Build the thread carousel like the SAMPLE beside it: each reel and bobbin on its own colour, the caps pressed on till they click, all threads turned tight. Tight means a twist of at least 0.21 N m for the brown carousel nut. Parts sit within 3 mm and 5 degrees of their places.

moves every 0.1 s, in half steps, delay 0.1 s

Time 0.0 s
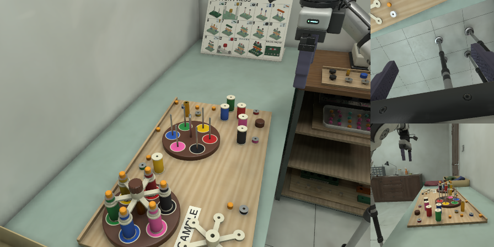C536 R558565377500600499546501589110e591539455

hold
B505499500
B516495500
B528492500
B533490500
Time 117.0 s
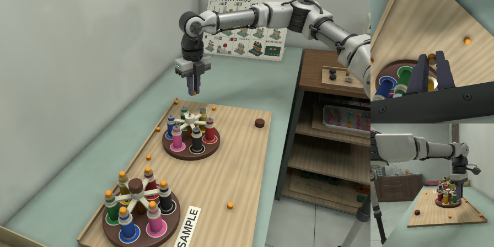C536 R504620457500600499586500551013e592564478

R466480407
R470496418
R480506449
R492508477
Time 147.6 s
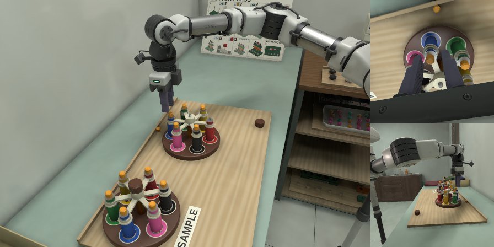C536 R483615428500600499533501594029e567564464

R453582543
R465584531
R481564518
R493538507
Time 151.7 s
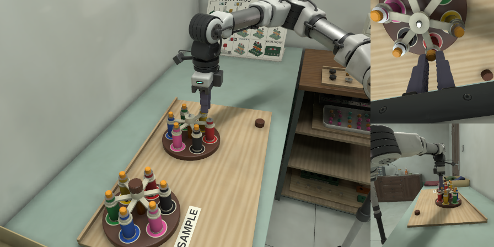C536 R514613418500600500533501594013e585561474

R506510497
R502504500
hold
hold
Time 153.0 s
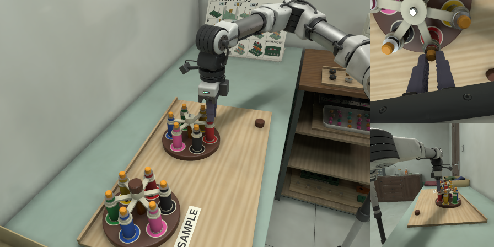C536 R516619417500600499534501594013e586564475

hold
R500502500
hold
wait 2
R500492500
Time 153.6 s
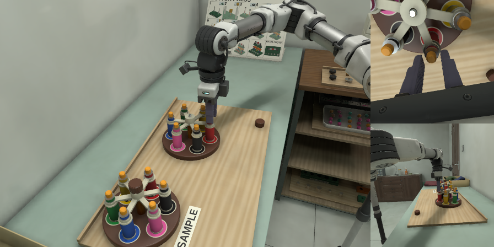C536 R516619417500600499534501594026e586564475

R500484500
R496482501
R493484503
R492488501
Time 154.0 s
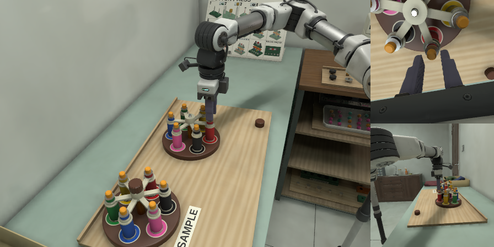C536 R516617417500600499534501594026e586563475

hold
hold
R500500500500498500474
hold
hold
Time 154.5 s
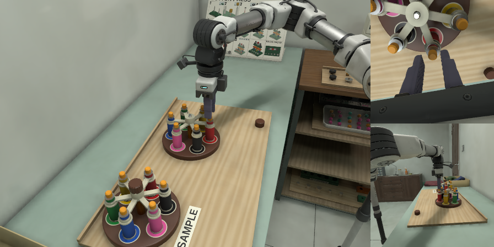C536 R515615417500600499533501594026e585562475

hold
hold
hold
R500502500
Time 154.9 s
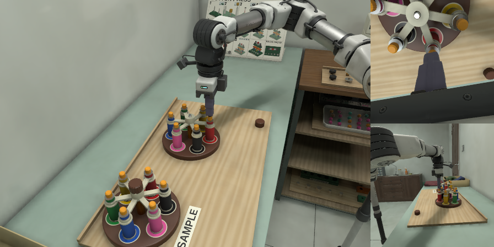C536 R515615417500600499533501594000e585562475

R500506500
R500510500
R500518500
R500526502
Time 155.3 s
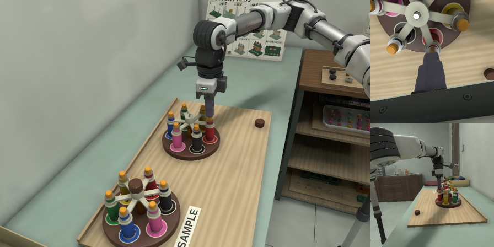C536 R515617417500600499533501594000e585563475

R500530502
R500534502
hold
R502534502
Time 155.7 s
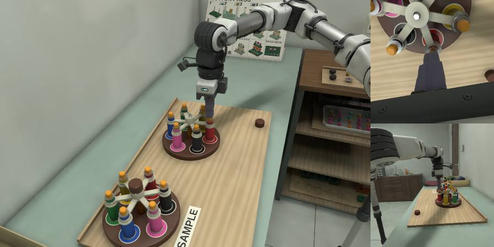C536 R515617417499600499533501594000e585563475

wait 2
R502522502
R500510500
R500496498
R492486491
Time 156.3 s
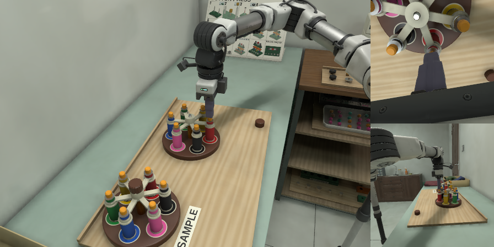C536 R515617417500600499533501594000e585563475

R474484472
R457492455
R452502452
R460508459
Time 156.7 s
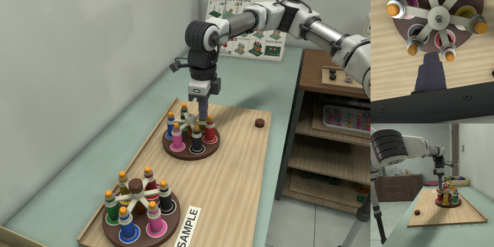C536 R509615411501600499533501594000e579561471

R477518476
R492528491
R498528502
R498532502
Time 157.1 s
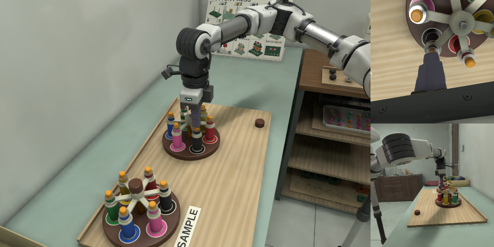C536 R505617406500600499533501594000e572562467

R498534502
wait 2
R498520502
R498508502
R496496503
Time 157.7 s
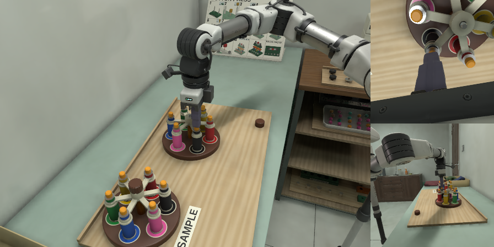C536 R505617406500600499533501594000e572562467

R489484504
R463482509
R439490513
R434502517
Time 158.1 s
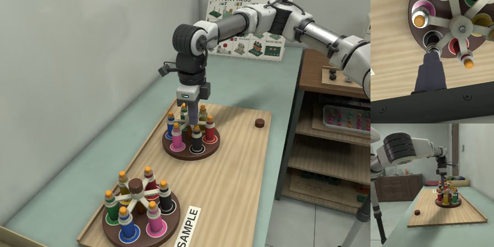C536 R501615407501600499533501594000e570561466

R446510514
R469520508
R488528502
R498528502
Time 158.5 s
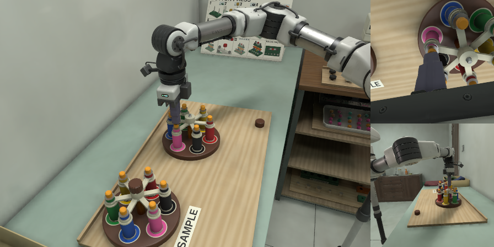C536 R490617410501600499533501594000e564563461

R498530502
hold
hold
R498518502
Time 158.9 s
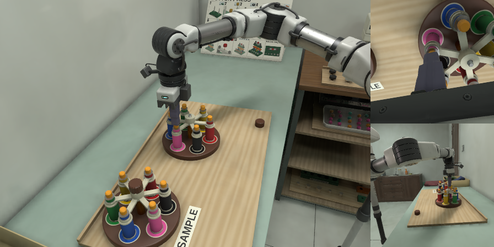C536 R490617410500600499533501594000e564564462

R498506502
R499494504
R496482511
R491482536
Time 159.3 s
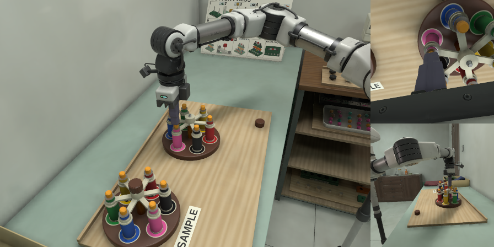C536 R490617411501600499533501594000e564564461

R483490560
R482502566
R484508554
R489518530
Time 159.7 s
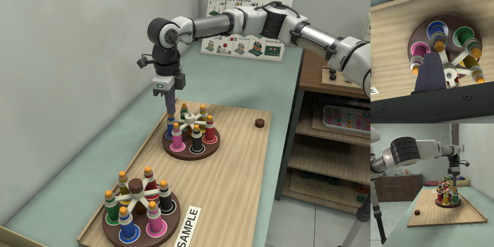C536 R487615422501600499533501594000e566563463

R496528511
R500530502
R500530502
R500532502
